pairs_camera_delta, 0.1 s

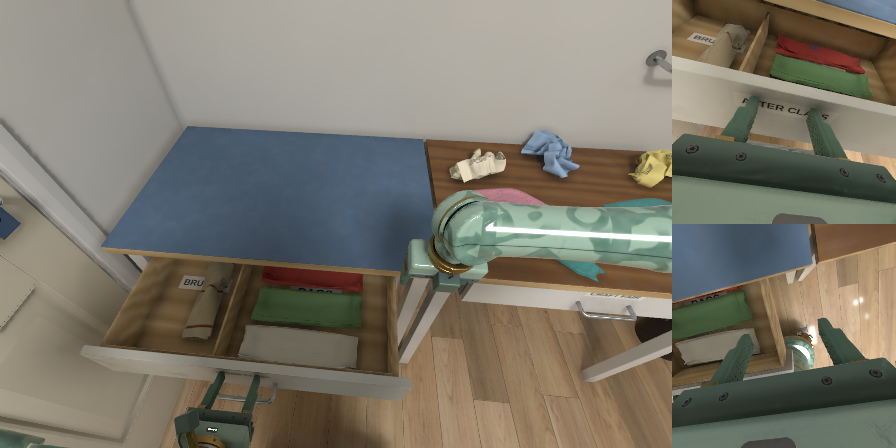R 171 102 561, 2 47 88, 100 8 -7, 80. L -192 308 599, 8 -42 90, 100 7 -5, 60. Base. Head 5 50. Camera 1386, 0 -64 -77

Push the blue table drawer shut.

R: position x=+0 y=+0 z=+1 rotation rx=-0.1 ry=+0.0 rz=+0.0 | L: position x=+2 y=-17 z=+14 rotation rx=+0.5 ry=-0.3 rz=-0.6 grip=+1 | base forward=+0 left=+0 turn_left=+0.0
